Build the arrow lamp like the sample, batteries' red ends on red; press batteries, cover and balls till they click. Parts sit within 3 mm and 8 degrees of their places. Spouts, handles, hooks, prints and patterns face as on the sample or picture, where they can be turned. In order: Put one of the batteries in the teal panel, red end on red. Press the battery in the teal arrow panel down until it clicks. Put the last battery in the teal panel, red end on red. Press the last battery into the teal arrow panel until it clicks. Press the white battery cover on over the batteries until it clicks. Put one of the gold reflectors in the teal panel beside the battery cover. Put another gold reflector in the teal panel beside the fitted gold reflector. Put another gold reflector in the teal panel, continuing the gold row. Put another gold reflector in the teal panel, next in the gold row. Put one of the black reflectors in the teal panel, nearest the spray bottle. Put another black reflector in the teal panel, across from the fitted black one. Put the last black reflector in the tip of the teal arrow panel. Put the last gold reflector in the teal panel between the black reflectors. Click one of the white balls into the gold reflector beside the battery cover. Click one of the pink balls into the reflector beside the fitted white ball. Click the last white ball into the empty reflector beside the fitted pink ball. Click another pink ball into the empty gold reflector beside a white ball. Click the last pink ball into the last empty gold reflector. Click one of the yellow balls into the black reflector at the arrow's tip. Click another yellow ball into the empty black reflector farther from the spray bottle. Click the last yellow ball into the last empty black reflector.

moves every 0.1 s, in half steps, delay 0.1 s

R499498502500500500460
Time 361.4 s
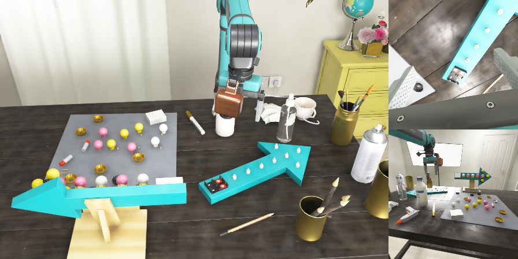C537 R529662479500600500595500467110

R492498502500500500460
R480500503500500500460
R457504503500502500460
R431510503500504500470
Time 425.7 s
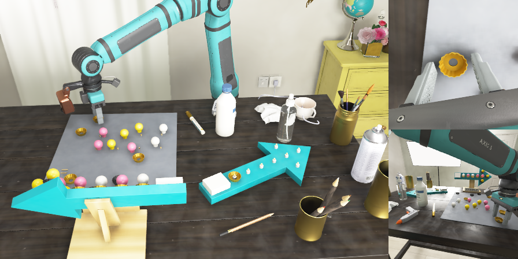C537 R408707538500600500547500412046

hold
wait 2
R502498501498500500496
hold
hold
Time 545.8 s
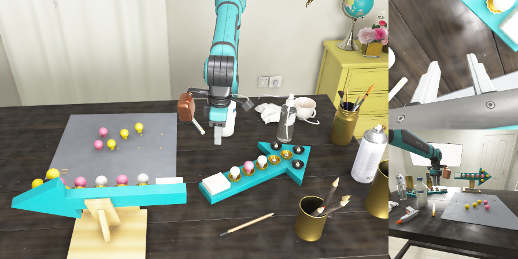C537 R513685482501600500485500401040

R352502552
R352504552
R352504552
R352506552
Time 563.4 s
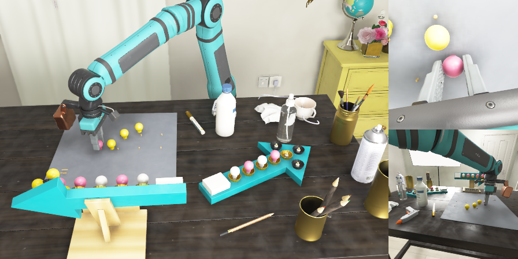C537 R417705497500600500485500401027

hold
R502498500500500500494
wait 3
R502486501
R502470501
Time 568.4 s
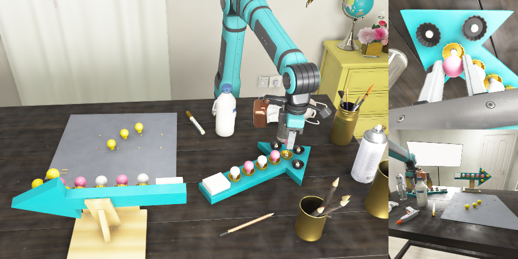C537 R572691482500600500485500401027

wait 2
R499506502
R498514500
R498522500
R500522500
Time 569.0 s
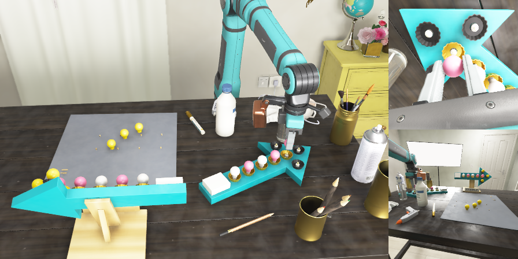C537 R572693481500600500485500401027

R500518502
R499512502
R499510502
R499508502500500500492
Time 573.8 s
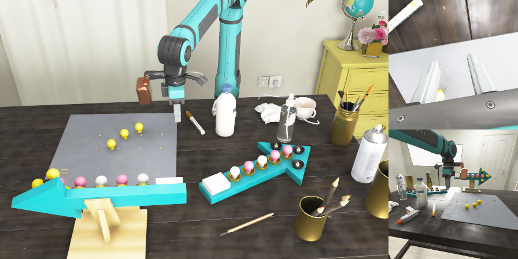C537 R478682508501600500509500400040

R366534557499488502500
R375546559499488502500
R394558554500488502500
R414564545500490502500
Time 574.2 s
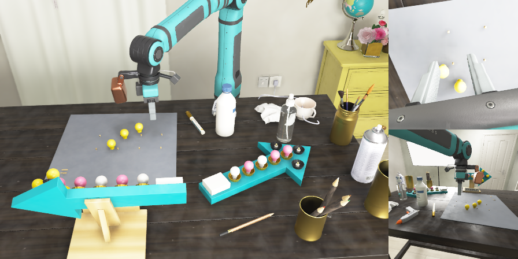C537 R458688517501600499515499401040

R444558531500492502500
R468548519500494502500
R486530510
hold
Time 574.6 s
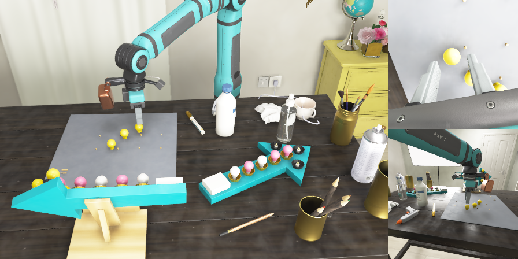C537 R448697521500600500520500402040

hold
hold
hold
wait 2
R502498501
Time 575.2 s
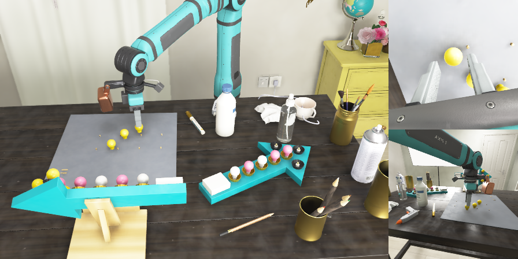C537 R448698522500600500520500402040

R504498501
hold
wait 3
R500512502
R500524502
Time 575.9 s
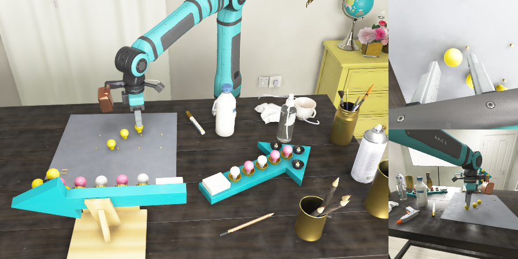C537 R448698521500600500520500402040

R500534502
R502534500
R502526500
R502518501
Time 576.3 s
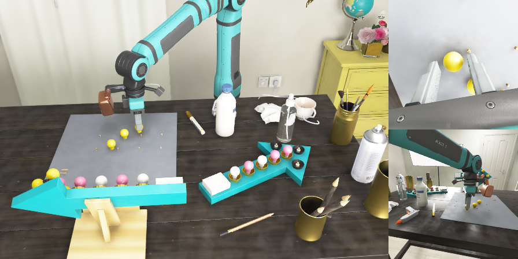C537 R448703521500600500520500402040

hold
hold
hold
hold
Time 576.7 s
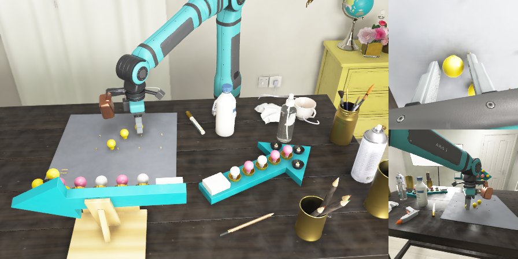C537 R448705521500600500520500402040

R500498500500500500483
hold
hold
R502498501
hold
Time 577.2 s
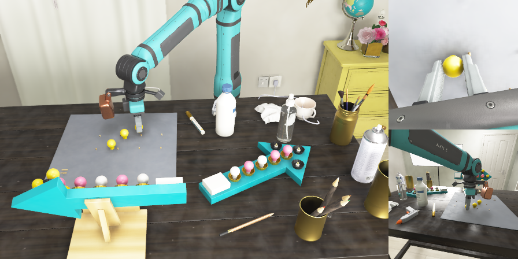C537 R448705521500600500520500402027

R502498501500500500494
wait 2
R502486501
R502470501
R502440501
R510418499
R542408487
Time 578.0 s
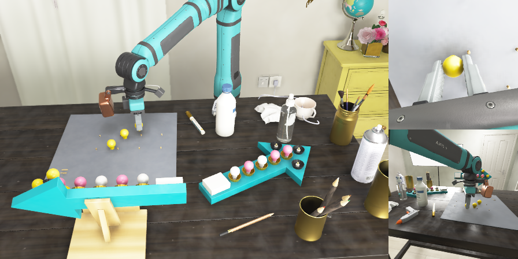C537 R448700521500600500520500402027

R578412474
R614430462
R633448455
R645462452
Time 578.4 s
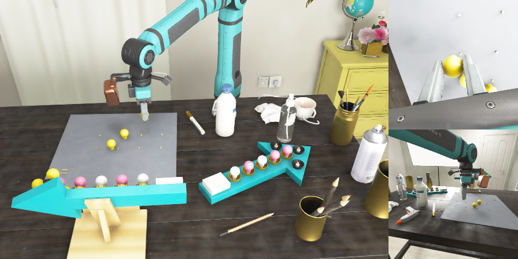C537 R459688517499600500520500402027

R648470449
R650472449
R650474449
R650476449
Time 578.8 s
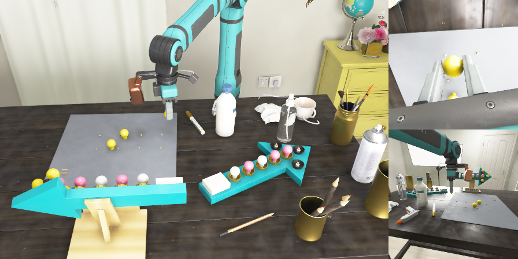C537 R482683509499600500520501402027

R650476449
R651478451
R651478451
R651484453
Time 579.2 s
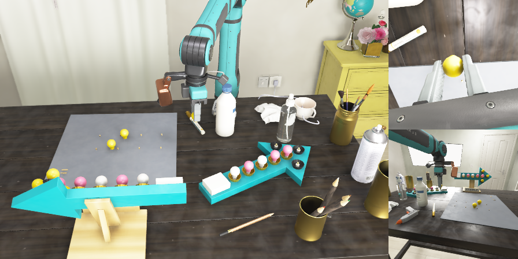C537 R504680501499600500520500402027

R654490456
R656500464
R658506472
R657510478
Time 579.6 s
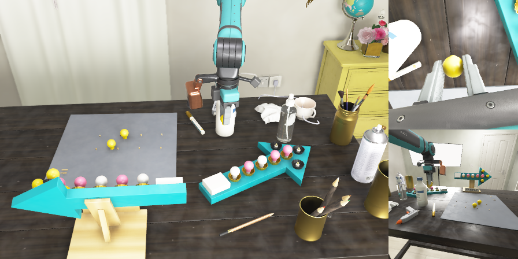C537 R528678494499600500520501402027

R658514480
R658516482
R657518484
R658520486
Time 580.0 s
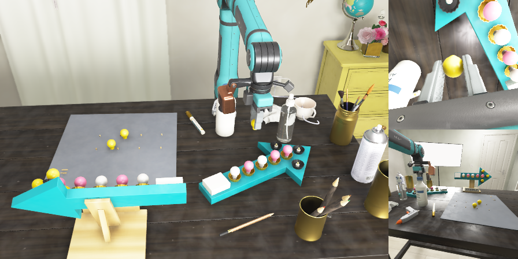C537 R552680491499600500520500402027

R654524487
R637534487
R615542489
R579546494
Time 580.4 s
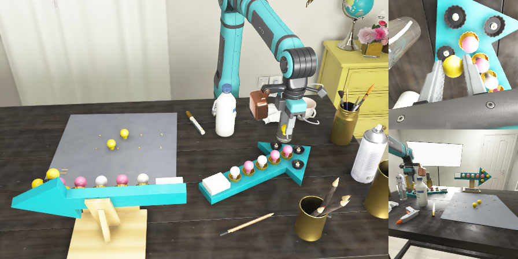C537 R575684488499600500520500402027

R547542498
R523528500
hold
hold
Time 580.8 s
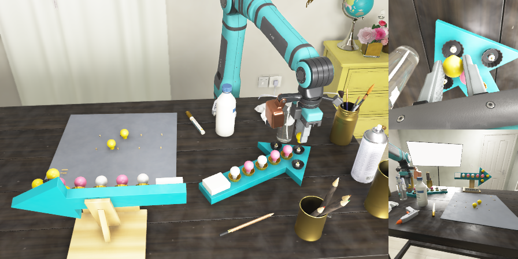C537 R583691488500600500520500402027

hold
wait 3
R497498503
R495498503
hold
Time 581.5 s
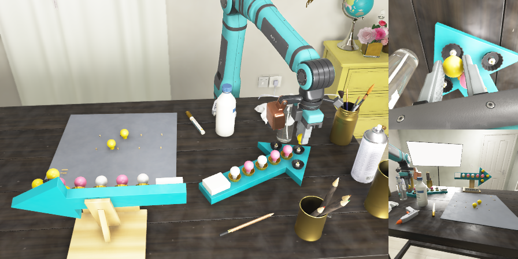C537 R583691488500600500520500402027

R497496503
hold
hold
R499506502
R499516502
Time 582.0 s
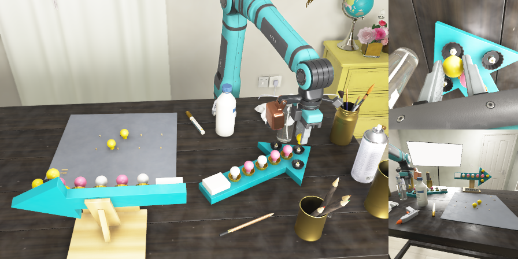C537 R583691488500600500520500402027

R499522502
R499522502
R499518502
R499514502
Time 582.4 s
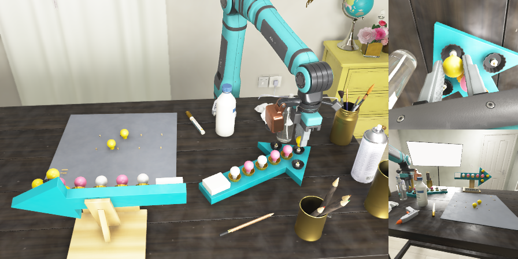C537 R583695488500600500520500402027

R500510502
R500508502500500500492
R500508502
R499508502
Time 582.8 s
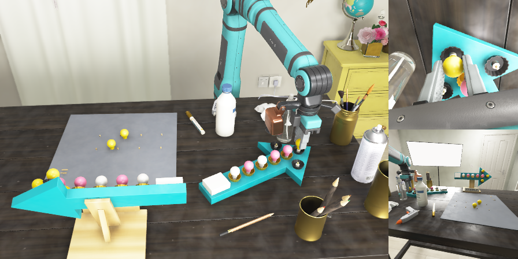C537 R583697488500600500520500402027

R499508502
R499508502
R499510502
R499512502
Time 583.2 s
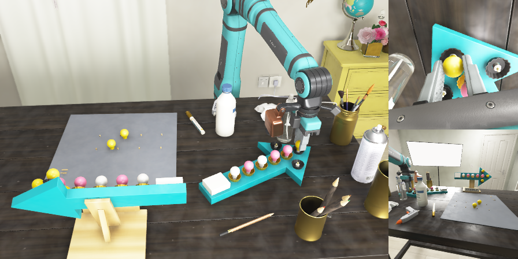C537 R583698488500600500520500402027

hold
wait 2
R499504502
R499498502500500500510
R499498502500500500509
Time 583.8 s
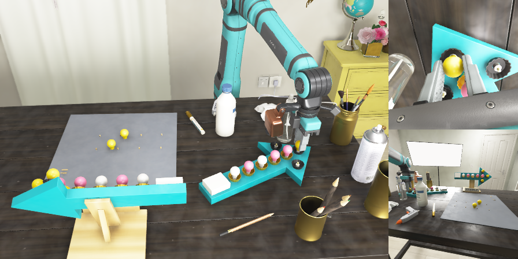C537 R583698488500600500520500402031

R499496502
hold
hold
hold
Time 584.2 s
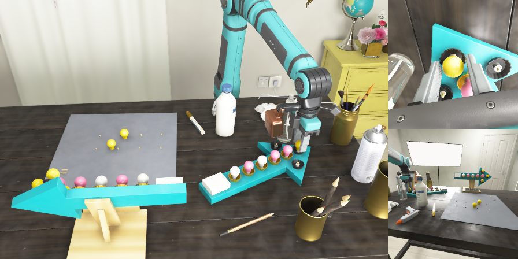C537 R583698488500600500520500402036

hold
R500486502
R499470502
R497444503
R486422503
R454414508
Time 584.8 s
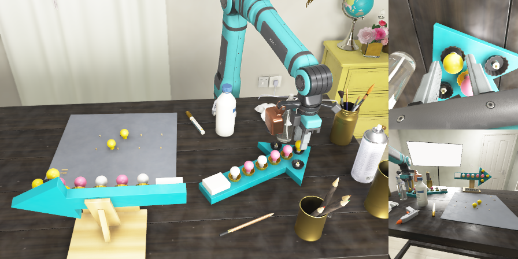C537 R582693488500600500520500402036

R419422513500500500504
R385442517
R362462519
R352478519
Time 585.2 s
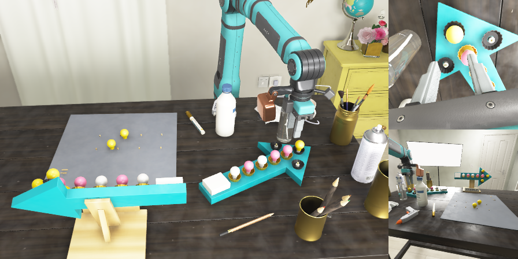C537 R570682489500600500520500402040

R346488521
R344492521498500500500
R344494521
R345494523
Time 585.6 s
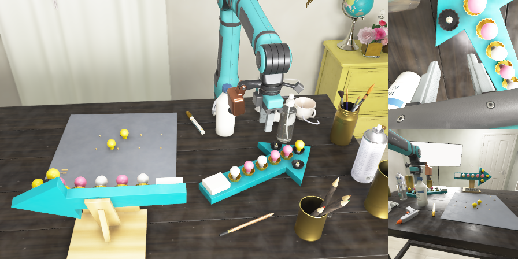C537 R547680492501600500520500402040

R345496523
R345498523
R343500524
R344504526
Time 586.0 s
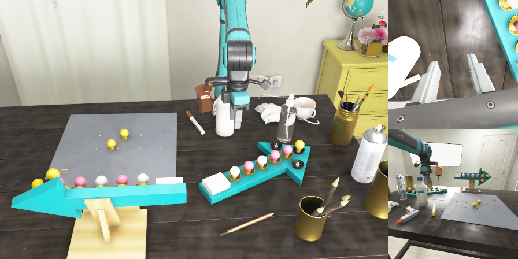C537 R524680495501600500520499402040

R344506526
R346508527
R346510527
R346514529
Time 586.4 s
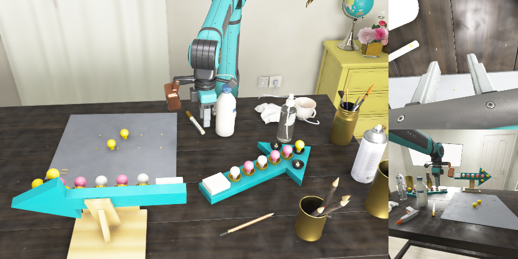C537 R500681499501600500520499402040

R347516531
R347520533
R347522533
R348524535
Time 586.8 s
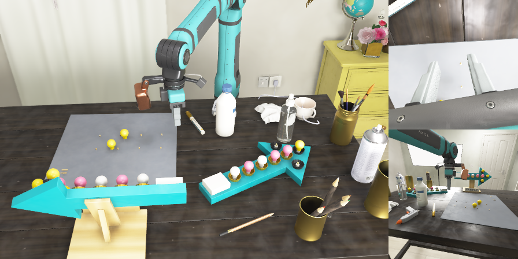C537 R477684503501600499520499402040

R350526535
R350528535
R356532533
R371540529
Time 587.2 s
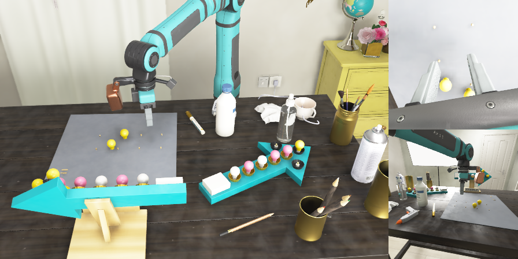C537 R457687508501600500520499402040

R395548525
R428548518
R457544511
R481528507
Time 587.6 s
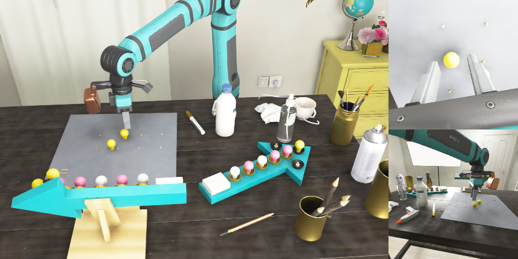C537 R438695512501600500520499402040

R492514502
hold
R500500502
hold
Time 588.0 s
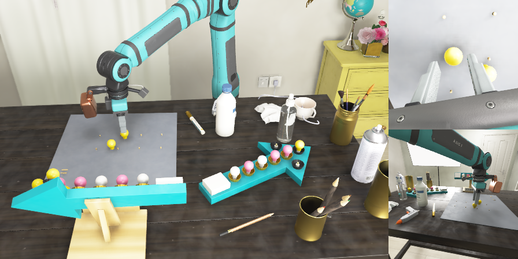C537 R436698513500600500520500402040

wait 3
R504498501
R506498500
hold
hold
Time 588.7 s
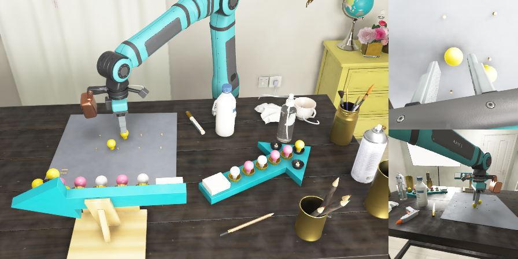C537 R436698513500600500520500402040

hold
R502496500
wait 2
R502510501
R502524501
R502534501
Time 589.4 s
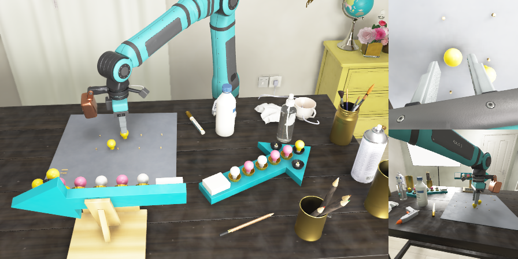C537 R436699512500600500520500402040

R502536501
R500528502
R500518502
hold
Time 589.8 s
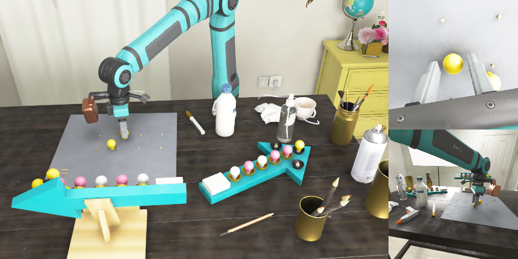C537 R436704512500600500520500402040

hold
hold
hold
R502498500500500500483
hold
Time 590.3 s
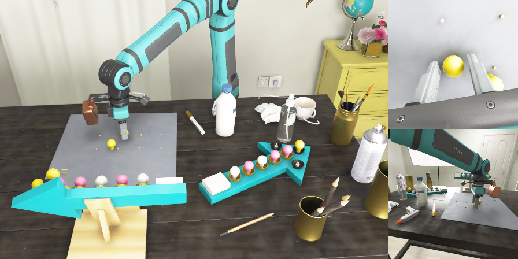C537 R436705512500600500520500402040

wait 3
R502498501500500500494
hold
hold
R502484501
R502470501
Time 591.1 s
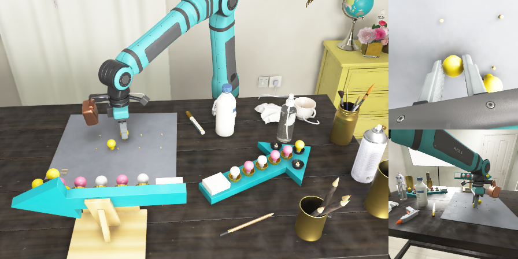C537 R436705512500600500520500402027

R502444501
R510422499
R539412492
R576416481
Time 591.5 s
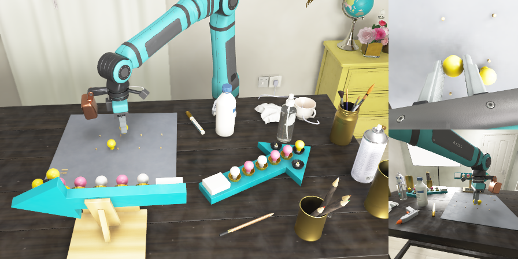C537 R438695512500600500520500402027

R612436469
R633456464
R644474459
R649482460
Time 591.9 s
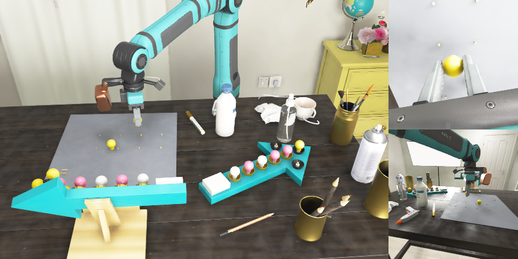C537 R455687507500600500520500402027

R649486460
R648488458
R650488457
R650490457
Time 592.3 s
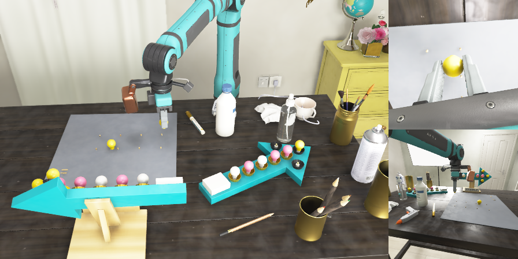C537 R478685500500600500520500402027

R651492459
R651492459
R651492459
R648494458
